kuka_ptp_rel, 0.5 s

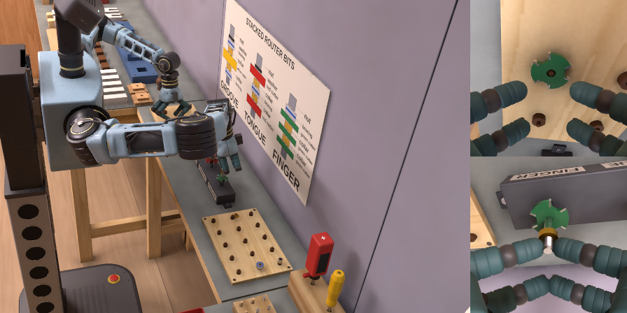R joints 111 36 -116 108 89 -70 -14, 487 -128 91, 22 -5 -97, 8 100 -3, 5, tips 19 -11 108, 19 11 109, -19 6 108, -19 -6 108. L joints 109 78 -123 121 -88 68 53, 400 286 37, 4 -17 -98, 98 22 0, 31, tips 19 23 109, 19 -24 109, -19 -23 109, -19 23 109. Torso joints 652. Base. Camera 6 -1347 1044, 31 76 -57, 94 -32 9

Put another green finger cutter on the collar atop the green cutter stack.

R: PTP_REL {A1 -2.18, A2 -0.99, A3 -1.49, A4 0.05, A5 -3.14, A6 0.89, A7 7.88}
R: GRIP(0.0)
L: PTP_REL {A1 -2.64, A2 -0.96, A3 -1.00, A4 -1.00, A5 -1.67, A6 -3.08, A7 -0.49}
L: GRIP(31.0)
